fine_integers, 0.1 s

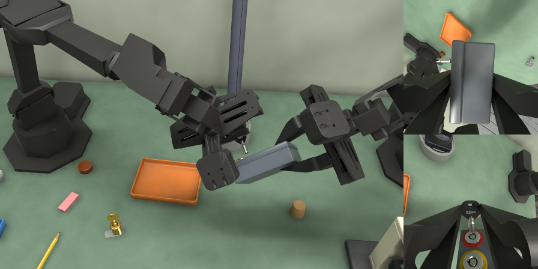R 214 7 217, -45 45 -77, -6 85 53, 21. L 267 80 226, -8 -68 -73, 81 38 -44, 33. Camera 661 -17 654, -71 -6 -70, -9 100 0
21418,703,21733,2520,-25955,-7295,2086,26747,8002,22632,12771,23764,-9873,3348

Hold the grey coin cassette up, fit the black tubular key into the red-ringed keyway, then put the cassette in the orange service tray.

22069,842,21458,2471,-25945,-7258,1614,26748,8004,22631,12739,23757,-9894,2348
